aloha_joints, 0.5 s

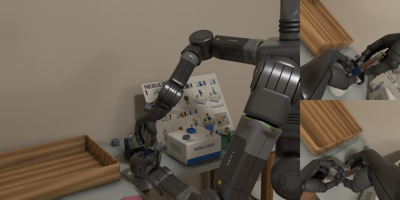R joints 99 19 -118 106 52 -77 115, 477 -64 119, 1 -1 -100, 96 -29 1, 28, tips 16 25 124, 24 68 125, 7 68 125, -10 42 64, -22 40 58. L joints 19 20 -50 87 54 1 60, 479 -57 68, 15 -98 -10, -99 -16 0, 13, tips 17 -31 125, 23 -59 126, 7 -60 126, -10 -43 56, -22 -42 51. Torso joints 335. Base. Camera -38 1088 600, 38 -89 -25, -92 -38 -5
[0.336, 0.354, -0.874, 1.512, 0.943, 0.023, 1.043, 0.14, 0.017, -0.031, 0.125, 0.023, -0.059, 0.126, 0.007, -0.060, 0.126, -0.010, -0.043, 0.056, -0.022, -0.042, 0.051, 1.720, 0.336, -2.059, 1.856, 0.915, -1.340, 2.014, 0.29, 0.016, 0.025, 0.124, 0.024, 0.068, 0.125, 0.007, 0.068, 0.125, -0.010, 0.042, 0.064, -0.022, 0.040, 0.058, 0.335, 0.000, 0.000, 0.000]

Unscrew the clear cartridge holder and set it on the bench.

[0.350, 0.361, -0.903, 1.491, 0.989, 0.050, 1.011, 0.00, 0.014, -0.055, 0.116, 0.021, -0.045, 0.121, 0.006, -0.050, 0.121, -0.010, -0.043, 0.056, -0.021, -0.042, 0.051, 1.775, 0.354, -2.016, 1.879, 0.979, -1.369, 1.972, 0.29, 0.016, 0.025, 0.124, 0.024, 0.068, 0.125, 0.007, 0.068, 0.125, -0.010, 0.040, 0.066, -0.021, 0.039, 0.059, 0.340, 0.000, 0.000, 0.000]
